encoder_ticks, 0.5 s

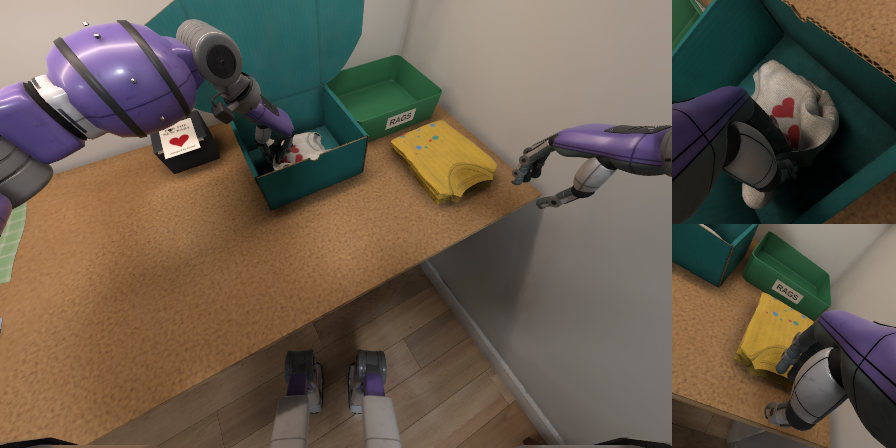R joints 97 104 -69 137 80 -49 19, 387 -317 154, 0 0 -100, 94 33 0, 34, tips 15 23 124, 21 71 125, 4 72 125, -13 72 122. L joints 105 40 -79 88 81 -71 -25, 560 151 52, -3 32 -95, -35 88 32, 0, tips 17 -42 122, 21 -57 125, 5 -57 125, -13 -52 122. Torso joints 365. Base. Head 0 62. Camera 170 0 444, 47 0 -88, 0 -100 0
3153,3227,1262,3602,2963,1496,2269,34,15,23,124,21,71,125,4,72,125,-13,72,122,3238,2508,1147,3048,2968,1244,1762,0,17,-42,122,21,-57,125,5,-57,125,-13,-52,122,365,0,0,2048,2048,2754

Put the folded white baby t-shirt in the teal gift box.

3153,3227,1262,3602,2964,1496,2269,34,15,23,124,21,71,125,4,72,125,-13,72,122,3250,2481,1115,3023,2947,1218,1781,0,17,-52,118,20,-49,122,4,-54,123,-13,-53,122,364,0,0,2048,2049,2754
